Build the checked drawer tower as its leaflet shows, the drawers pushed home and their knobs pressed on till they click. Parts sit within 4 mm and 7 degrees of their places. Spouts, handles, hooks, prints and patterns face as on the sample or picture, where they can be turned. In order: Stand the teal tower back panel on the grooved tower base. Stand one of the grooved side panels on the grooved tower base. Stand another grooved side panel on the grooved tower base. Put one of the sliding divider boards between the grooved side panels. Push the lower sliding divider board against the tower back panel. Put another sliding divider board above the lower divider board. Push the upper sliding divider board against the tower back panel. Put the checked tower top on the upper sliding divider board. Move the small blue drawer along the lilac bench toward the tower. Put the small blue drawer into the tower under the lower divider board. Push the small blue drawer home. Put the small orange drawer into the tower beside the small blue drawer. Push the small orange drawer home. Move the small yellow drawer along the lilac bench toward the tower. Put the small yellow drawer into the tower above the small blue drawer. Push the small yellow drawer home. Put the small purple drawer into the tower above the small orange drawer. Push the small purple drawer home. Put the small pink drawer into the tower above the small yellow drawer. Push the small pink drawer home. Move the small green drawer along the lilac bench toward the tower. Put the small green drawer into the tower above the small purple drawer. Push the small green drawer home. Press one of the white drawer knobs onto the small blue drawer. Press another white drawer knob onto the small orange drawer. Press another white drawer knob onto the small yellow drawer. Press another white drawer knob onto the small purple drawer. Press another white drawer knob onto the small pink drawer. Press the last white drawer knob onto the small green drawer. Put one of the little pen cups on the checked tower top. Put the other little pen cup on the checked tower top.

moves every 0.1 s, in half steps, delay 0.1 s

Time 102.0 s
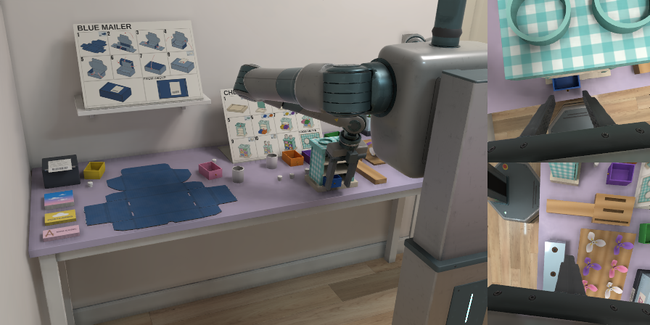C522 R653633686500600500470500595000e731571651 L582676626492597523595500531061e508584616

L500498498500500500500
hold
L498498500
L494500512
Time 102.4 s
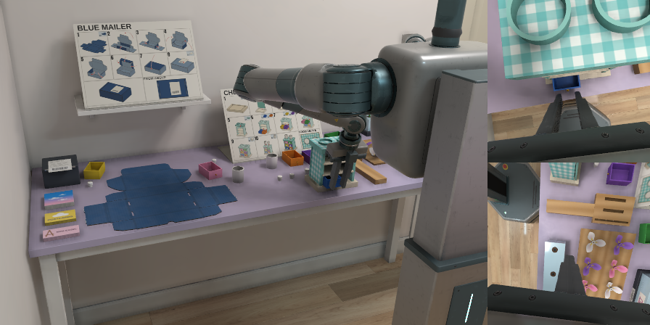C522 R653633686500600500470500595000e731571651 L582676626492597523595500531030e508584616

L491500523e494486499
L488498536
L486498538
L487498534
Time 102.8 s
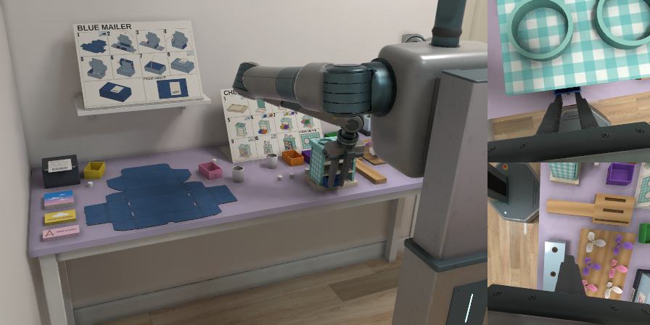C522 R653633686500600500470500595000e731571651 L581677631492597523595500531030e507582616

L491498523
L494498512
L497498503
hold
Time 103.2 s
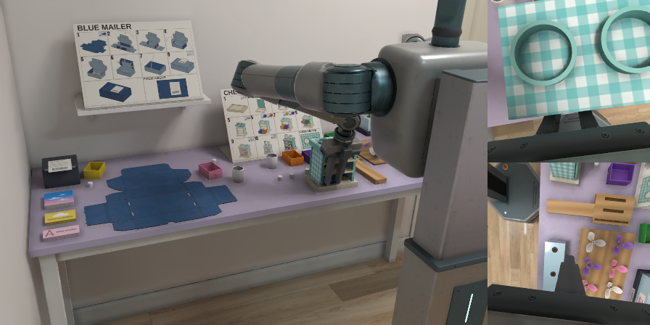C522 R653633686500600500470500595000e731571651 L580676635493597523595500531030e506581616

hold
L503496487
L504492472
L493488459
L473486453500500500533
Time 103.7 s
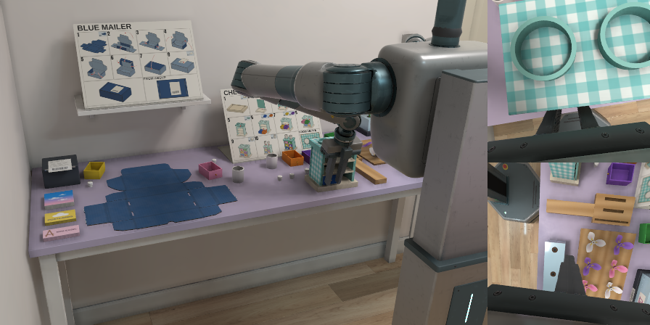C522 R653633686500600500470500595000e731571651 L580676632493597523595500531030e506581616

L439484448
L410480447498500498500
L388476458
L383472479496500499500e393450418
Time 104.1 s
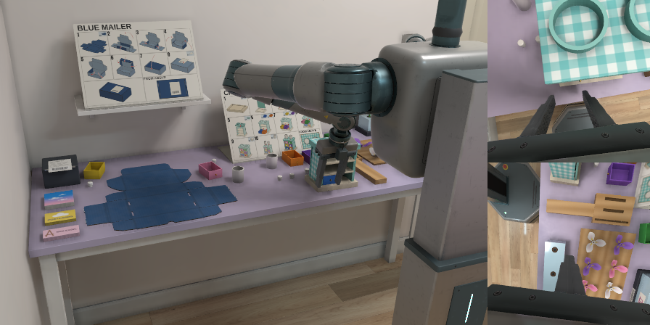C522 R654633686500600500470500595000e731571651 L572673625493597523595500531063e497579610

L393468518494498499500e414438429
L408464558494498499500e441430448
L424464591494498499500
L436464609496498499500
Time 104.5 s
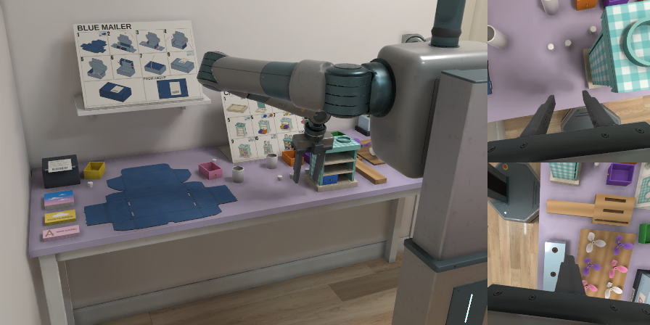C522 R653633686500600500470500595000e731572651 L553668626494598520595500532063e481569597

L447468619495498497500
L456472623495498497500
L473478627496500499500
L492488629496500499500
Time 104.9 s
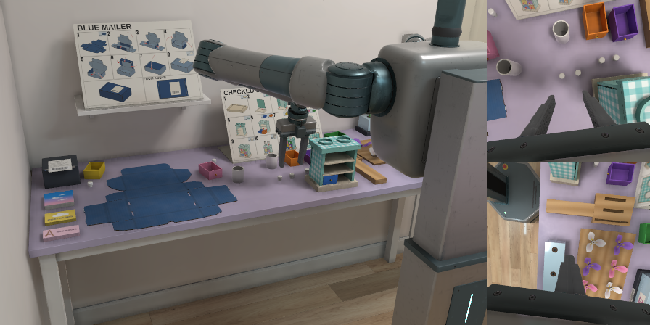C522 R653633686500600500470500595000e731571651 L543663647495599516595500533063e479562596

L516500627496500499500e573512570
L534510625496498499500e584520573
L552518620498498498500e597530576
L559524614498498498500e605542575
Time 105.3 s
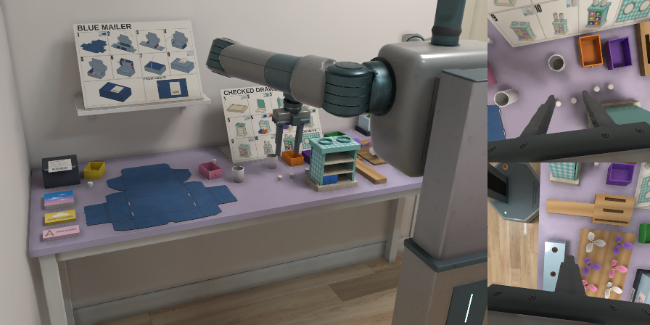C522 R653633686500600500470500595000e731571651 L544663672496599512594500533063e494564610

L557528596e601546565
L546530578500500500500e590542552
L529534547500500500500
L513536522
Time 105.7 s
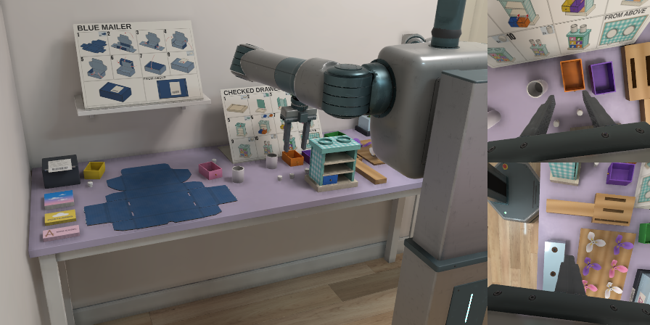C522 R653633687500600500470500595000e731571651 L553667688497599510594500534063e507569618

L503526503
hold
hold
hold
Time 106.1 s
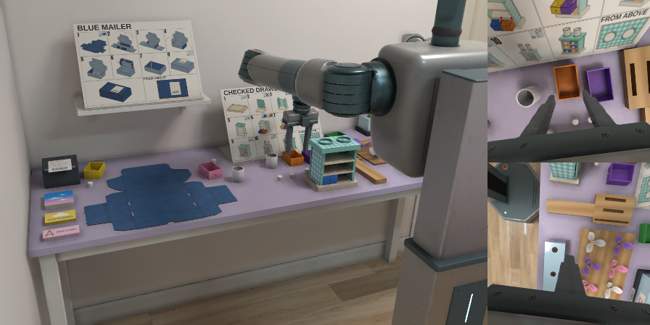C522 R653633686500600500470500595000e731571651 L555672691497599510594500534063e511573620

L501510496
L501520496502500500500
L501534496
L499538496
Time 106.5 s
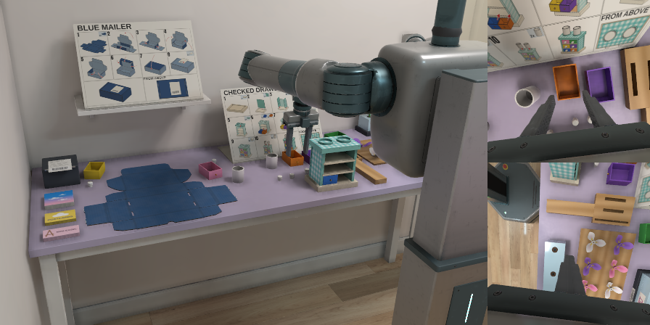C522 R653633686500600500470500595000e731571651 L555674691497599510594500534063e511575619

L500532498
L500520498
hold
hold
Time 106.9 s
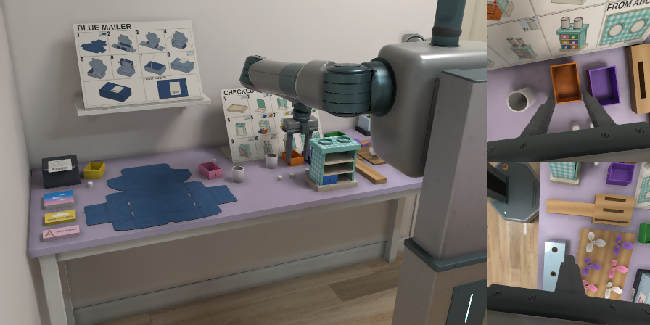C522 R653633686500600500470500595000e731571651 L555679691497599510594500534063e512578620

hold
L500498498500500500491
hold
hold
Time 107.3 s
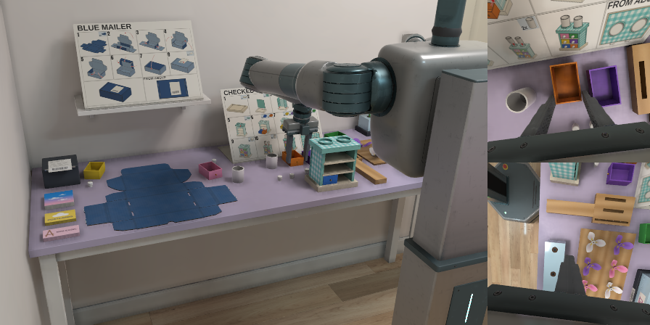C522 R653633686500600500470500595000e731571651 L555680691497599510594500534056e512578620

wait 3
L499486496
L497470497
L497446495
L493430487
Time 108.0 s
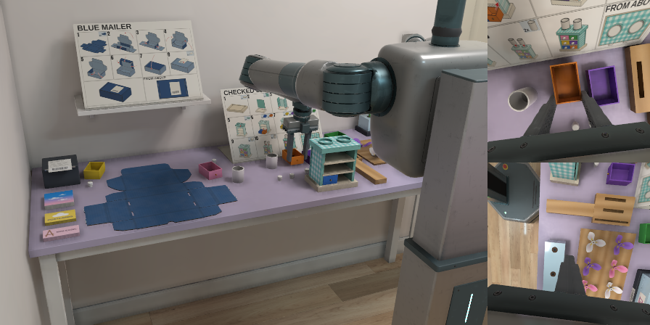C522 R653633686500600500470500595000e731571651 L555676691497599510594500533056e511575619

L482428465500502500500
L468436440
L453444412
L448448395500502500500
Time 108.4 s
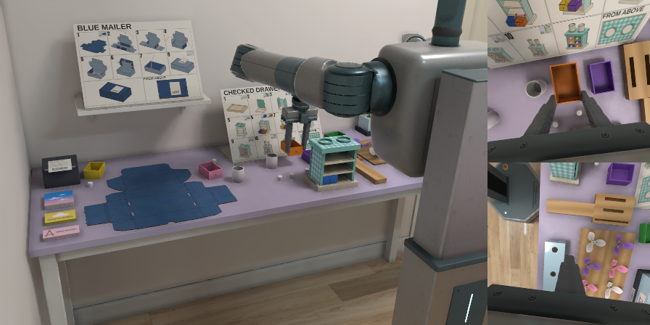C522 R654633686500600500470500595000e731571651 L552666684496599511595500533056e505569617

L453454382
L466462375498504500500e420460434
L485476368e436470443
L501488367e448480450
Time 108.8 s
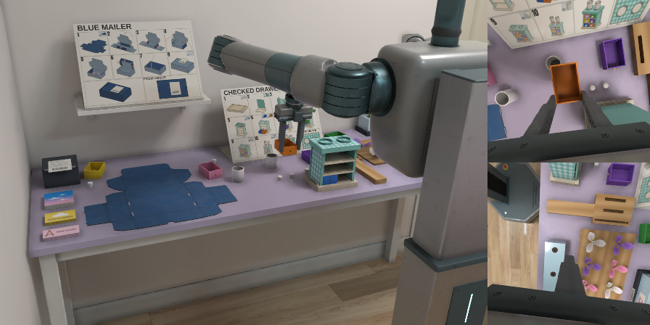C522 R653633686500600500470500595000e731571651 L544658664497599511595500531056e489560605

L517502365e463494463
L529510366e473506473
L536514369e482510484
L540516370e488518490
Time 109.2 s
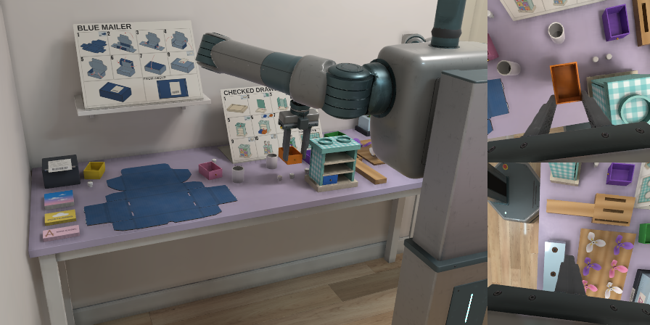C522 R653633686500600500470500595000e731572651 L548659639496599511595500531056e480559597

L545516371e496524499
L551522374e509534512
L567524388
L586526409
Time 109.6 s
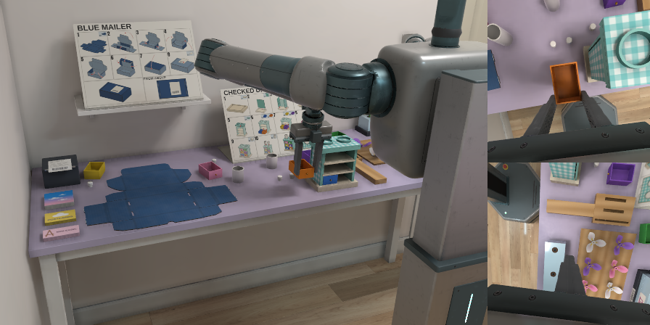C522 R653633686500600500470500595000e731572651 L555662619496599511595500531056e480562597

L606530441
L619530471
L626530502e619550584
L626528521e623540575
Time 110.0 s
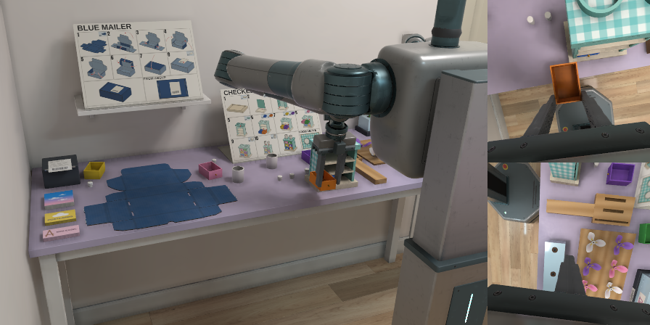C522 R653633686500600500470500595000e731572651 L573667610496599510595501531056e494572609

L620526532e616534562
L612524532e603532548
L586520528e577528532
L557518526502502498500e553516519
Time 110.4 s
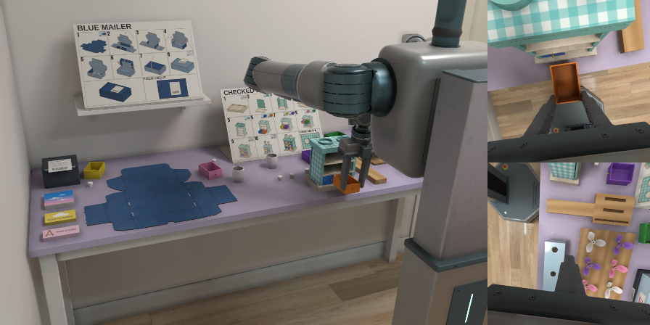C522 R654633686500600500470500595000e731571651 L596672616496599510595501531056e519580622

L524514525e518508506
L503510524
L495504515
hold
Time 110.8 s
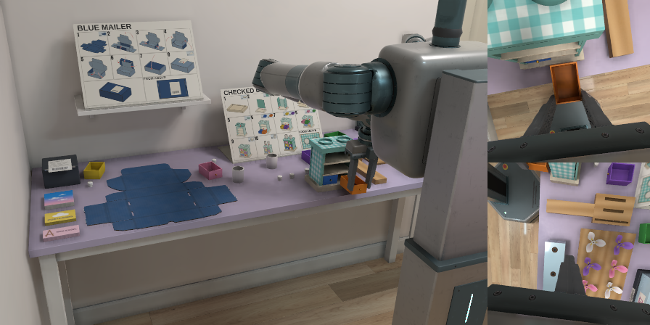C522 R653633686500600500470500595000e730571651 L599674620497599510595500530056e522581623

hold
hold
hold
hold
L498498500
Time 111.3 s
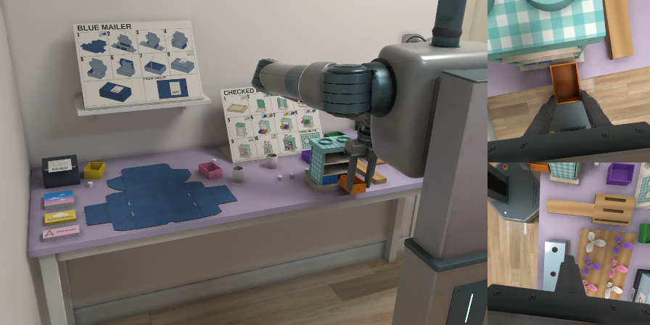C522 R654633686500600500470500595000e731571651 L599674621497599510595500530056e521581623

L497498505
L494498512
L493498514
L493498516
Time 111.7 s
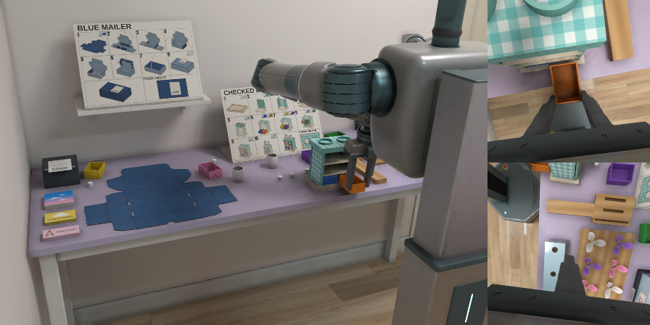C522 R653633686500600500470500595000e731571651 L599674622497599510595500530056e521581623

L493498516
L493498516
hold
hold
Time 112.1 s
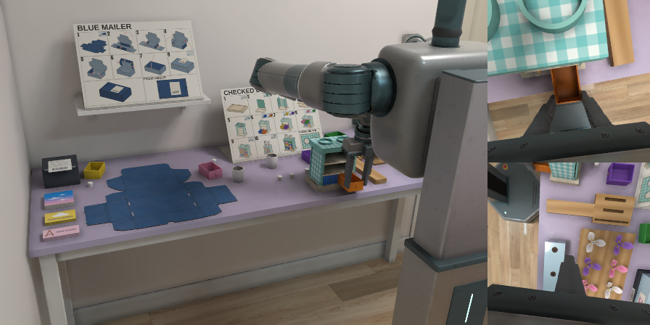C522 R653633686500600500470500595000e731571651 L598674626497599510595500530056e520580623

hold
hold
L496498509
L491498523
L485498540500498500500
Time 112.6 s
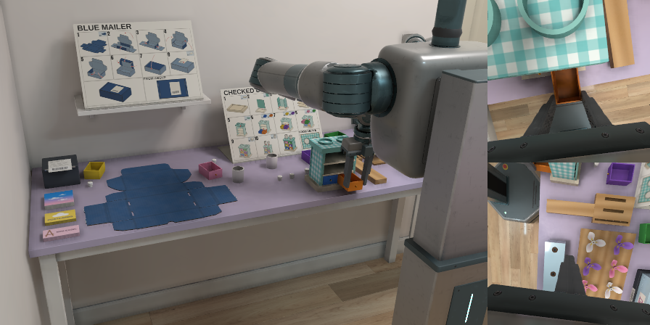C522 R653633686500600500470500595000e731571651 L597674628497599510595500530056e519579622

L482500549
L484500547
L486498538
L490498521
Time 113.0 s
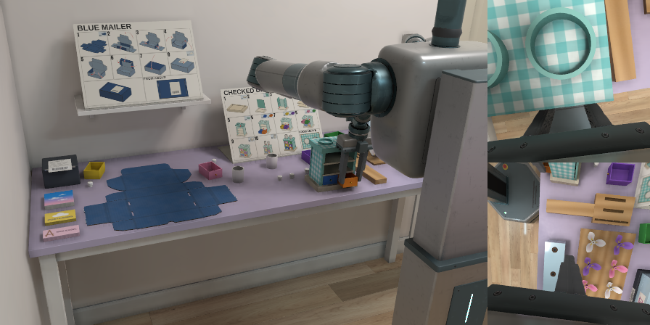C522 R653633686500600500470500595000e731571651 L595675635497599510595500531056e518578622

L496498509502500500507
hold
hold
L499498496
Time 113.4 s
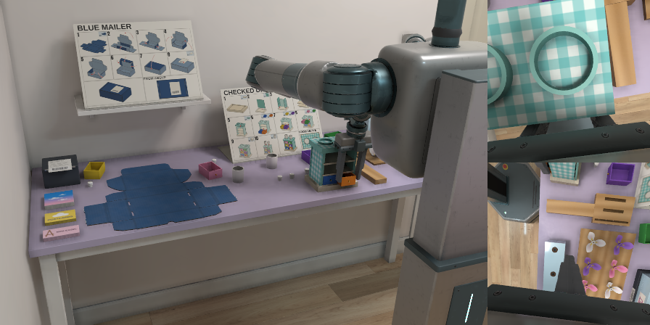C522 R653633686500600500470500595000e731571651 L594675637497599510595500531063e517578622

L499498494
L501498487
L505498478
L509502469507500503500
L509506467513500505500
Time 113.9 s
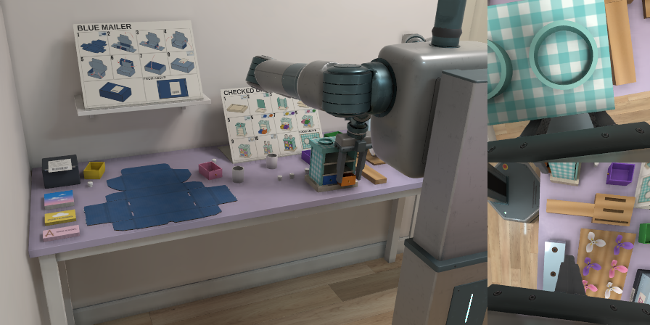C522 R653633686500600500470500595000e731571651 L594675636497599510595500531063e517578622

L506508472520500508500
L504508481520500508500
L502504489515500505500
hold
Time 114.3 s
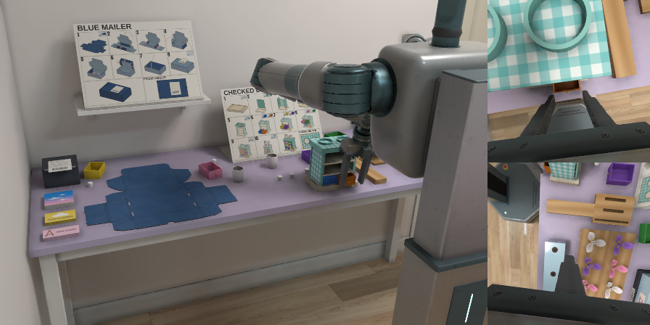C522 R653633686500600500470500595000e731571651 L596676631493597521595500531063e522581623

hold
L500498498500500500467
hold
L500498498
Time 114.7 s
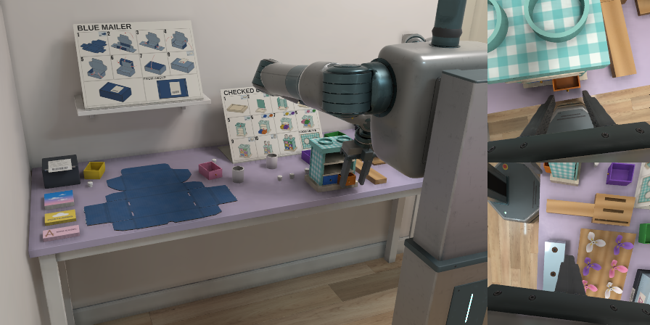C522 R653633686500600500470500595000e731571651 L596676631492597523595500531055e522581623

hold
L498498500
L494498510
L491498523
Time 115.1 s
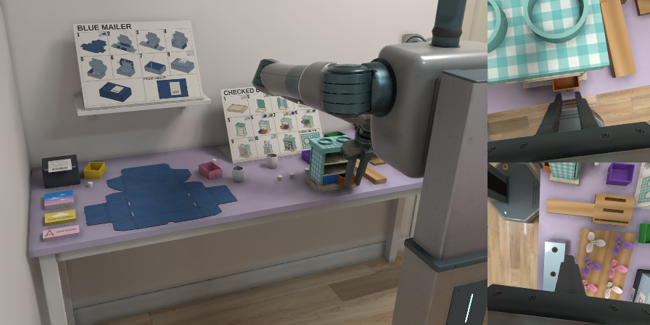C522 R653633686500600500470500595000e731571651 L596676631492597523595500531030e522581623

L487498534
L486500540
L487500534
L489498525
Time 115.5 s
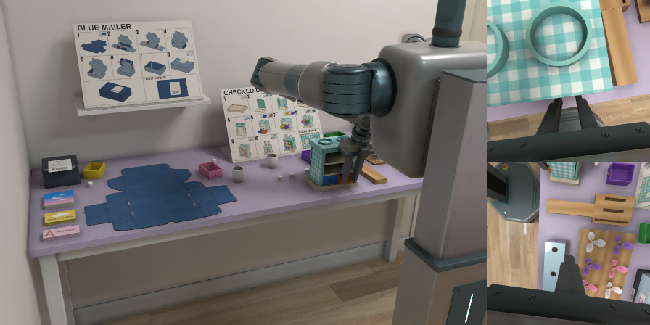C522 R653633686500600500470500595000e731571651 L594676637492597523595500531030e521580623

hold
hold
L498498500
hold
hold
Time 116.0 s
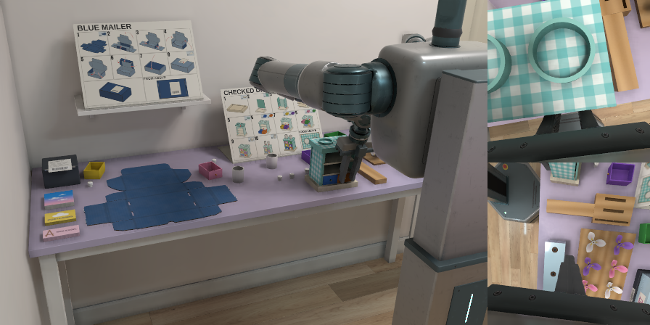C522 R653633686500600500470500595000e731571651 L593676639493597523595500531030e520579623

L501496487e507496503
L502492473500500500500
L496482456493500497500
L481472443487500495500
L452458435478500493500
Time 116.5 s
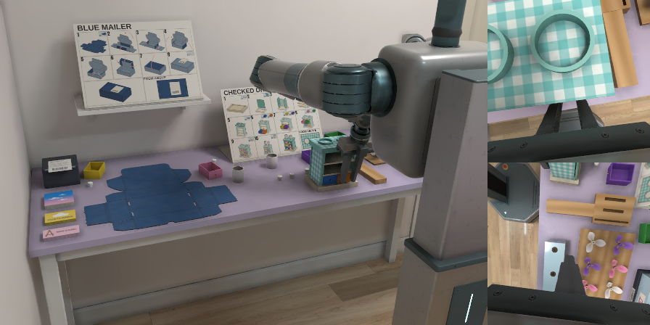C522 R653633686500600500470500595000e731571651 L593675636493597522595500531030e520578623

L427448430474500492500
L403440442478500493500
L389436455484500493500
Re495502503 L382434467489500496500e383434420
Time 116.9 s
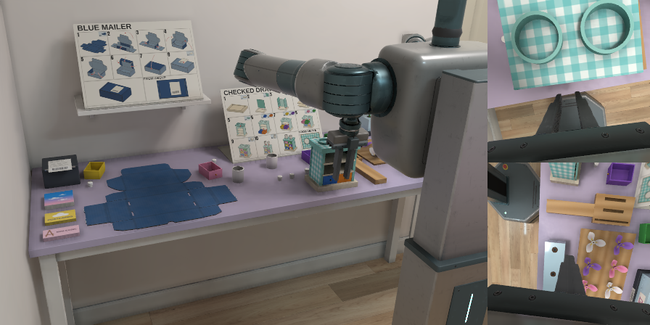C522 R653633686500600500470500595000e731571651 L583667625497600509595500531030e505571616

L381434472491500498500e390434412
L381434474494500499500e399436406
L382434475496500499500
L380434476496500499500
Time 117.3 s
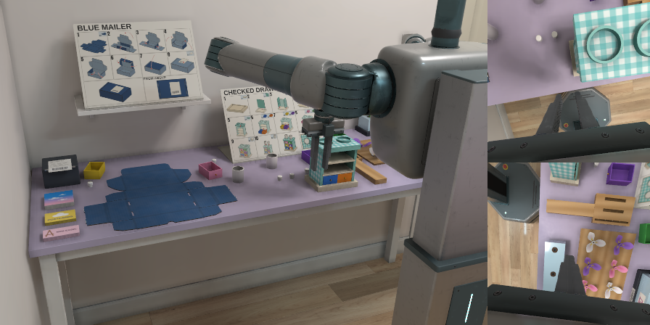C522 R653633686500600500470500595000e731571651 L560654620499600503595499531030e480558596

L380434476
L380432476496500501500
L382432475e436460379
L384432475
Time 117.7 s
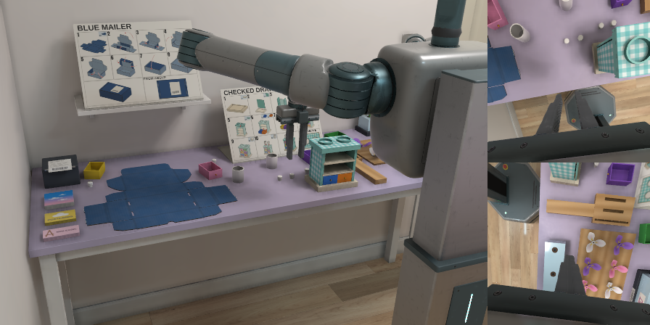C522 R653633686500600500470500595000e731571651 L541644616500600502595499530030e468552580

L384432477498498500500
L390434478
L399440480
L423454485
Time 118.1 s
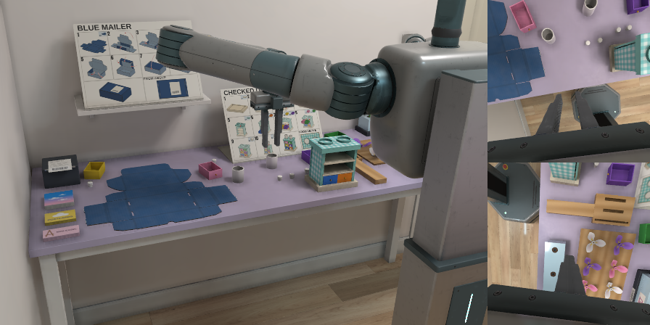C522 R653633686500600500470500595000e731571651 L521632613501600501595499531030e458548557

L448468489498500502500e491492459
L474482494
hold
hold
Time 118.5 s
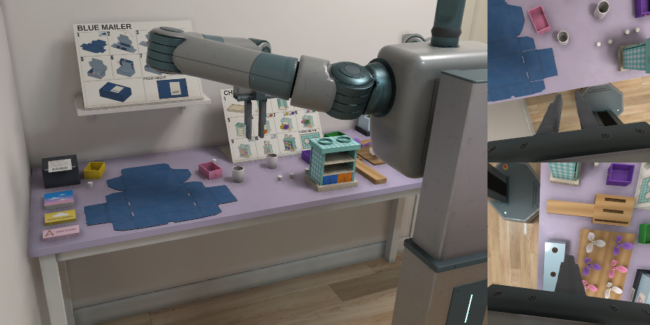C522 R653633686500600500470500595000e731571651 L509626611500600500595499531030e455547546

hold
hold
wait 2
L504498499
hold
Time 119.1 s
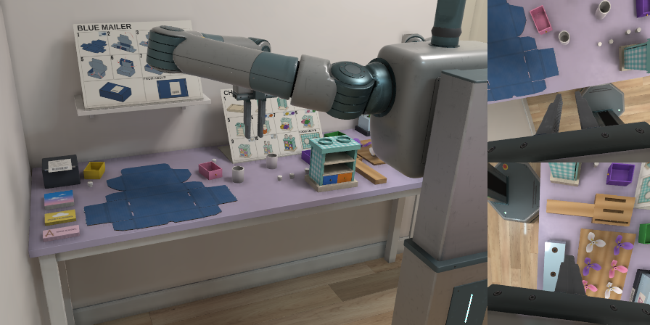C522 R653633686500600500470500595000e731571651 L509626611500600500595500531030e455546546

hold
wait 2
R500502498e495510503 L500504500e501504504
R500516498e495524503 L500516500e501518504
R502534498e495542503 L500534498e501536504
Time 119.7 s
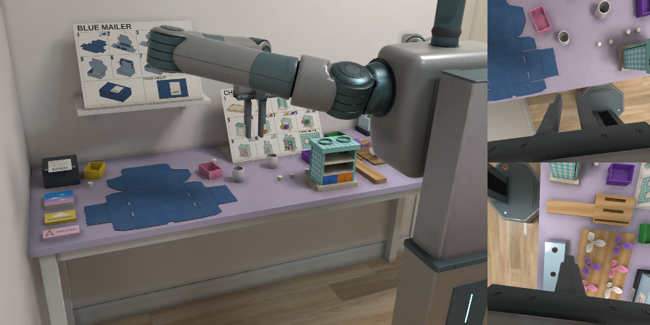C522 R653633686500600500470500595000e731571651 L510626611500600500595500531030e455546546

R502550498e497552503 L502550498e501550504
R502560498e497558503 L502560498e501556506
R502560498e497558503 L502560498e501558506
R502550498e497554503 L502550498e501554504
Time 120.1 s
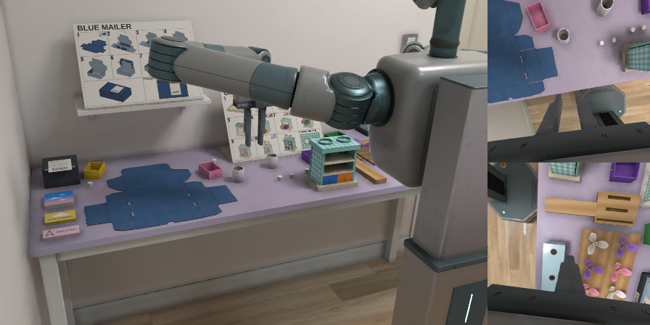C522 R653641686500600500470500595000e731579651 L510634611500600500595500531030e455554547

R500532498e497542503 L502534498e500542502
hold
L500502498
R502498498
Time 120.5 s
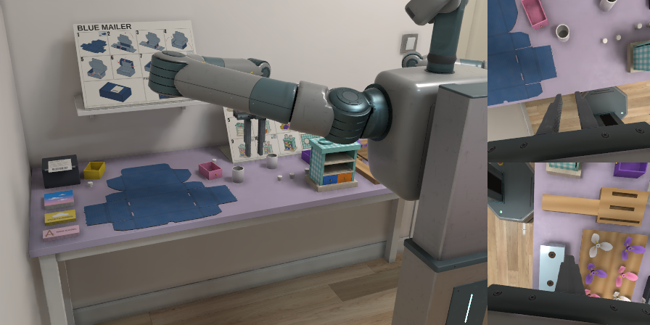C522 R653648686500600500470500595000e731587651 L510641611500600500595500531030e455562546

hold
hold
hold
B501503500
B503512500
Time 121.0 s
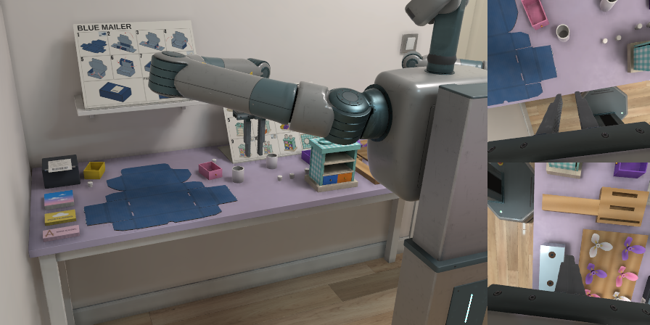C522 R653648686500600500470500595000e731587651 L510641611500600500595500531030e455562546

B506526499
B510540499
B513551499
B515558499
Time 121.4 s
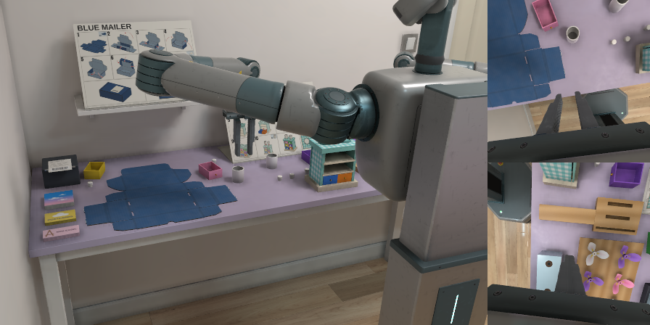C522 R642648685499600500470500596000e721587650 L498641610499600500595501531030e446562546

B515560498
B515557499
B513551499
B510541499
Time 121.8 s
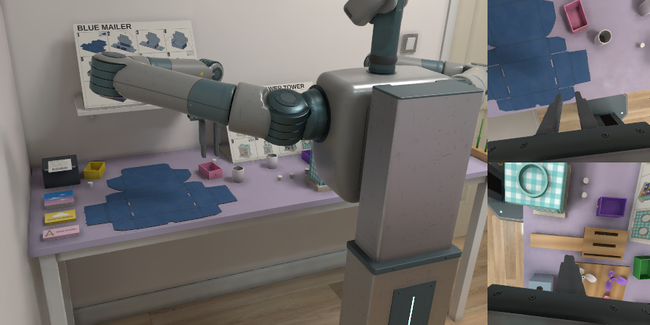C522 R613648683500600500471500596000e691587648 L469641609500600500595500531030e415562545

B507528499
B503513500
hold
hold
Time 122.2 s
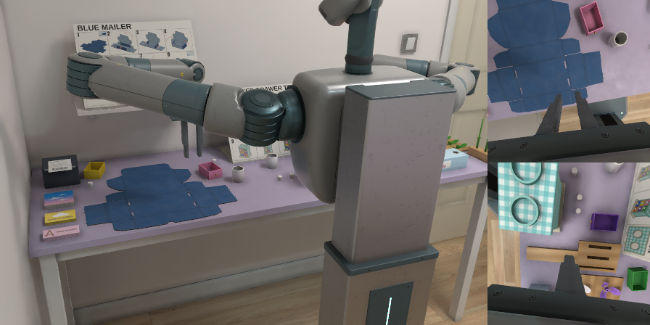C522 R606648682500600500471500596000e684587647 L462641608500600500595500530030e407561544

hold
hold
hold
hold
